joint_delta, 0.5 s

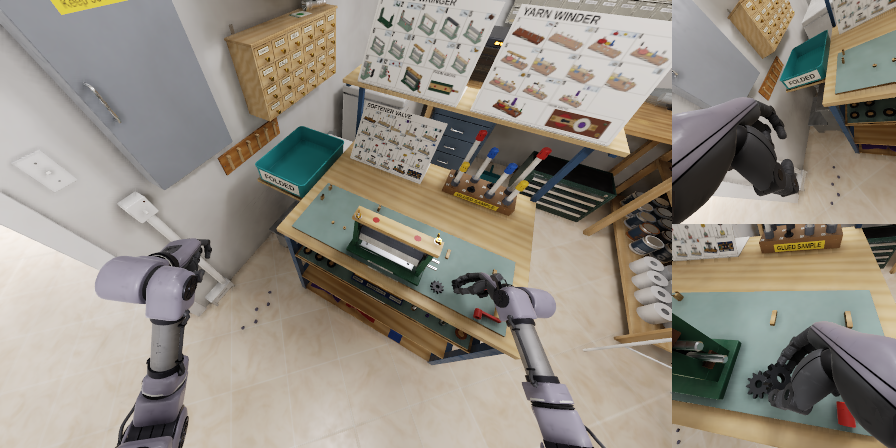R joints 5 34 86 47 -60 51, 507 -433 79, 11 65 -75, 73 -57 -39, 35, tips 14 20 124, 23 70 125, 5 70 125, -12 42 56, -28 39 51. L joints 13 21 126 13 -99 17, 487 357 290, 4 3 -100, -99 -14 -4, 17, tips 16 -24 108, 23 -69 110, 5 -44 74, -11 -40 66, -27 -38 60. Torso joints 649. Base. Head 0 55. Camera 232 0 852, 57 0 -82, 0 -100 0

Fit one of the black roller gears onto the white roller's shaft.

R513524438682535565485t503522495i499489497m500489496r500499500l500500500 L500500500500500500501t500500500i500499500m500500500r500500499l500500500
